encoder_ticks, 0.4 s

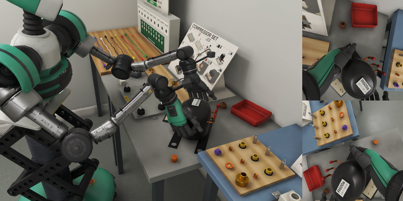R joints 51 7 -37 91 14 -93 148, 634 -8 902, 59 61 -53, 9 -71 -70, 0, tips 65 96 80, 24 81 104, 3 89 112, -14 84 107, -31 68 91. L joints 56 13 -21 77 38 -92 100, 654 89 902, 11 -81 -57, -40 -56 72, 0, tips 64 -95 80, 23 -80 105, 5 -90 113, -15 -84 107, -31 -69 91. Torso joints 218. Base. Camera 600 -788 1485, -14 83 -55, 99 16 -1
2628,2126,1632,3085,2211,988,3733,0,65,96,80,24,81,104,3,89,112,-14,84,107,-31,68,91,2684,2201,1803,2926,2485,998,3185,0,64,-95,80,23,-80,105,5,-90,113,-15,-84,107,-31,-69,91,218,0,0,2048

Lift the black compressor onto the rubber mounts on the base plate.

2640,2111,1638,3086,2214,993,3742,0,64,96,80,24,81,104,5,74,108,-12,62,101,-31,68,91,2697,2188,1804,2933,2493,991,3198,0,64,-96,80,23,-80,105,5,-68,107,-12,-68,102,-31,-69,91,219,0,0,2048
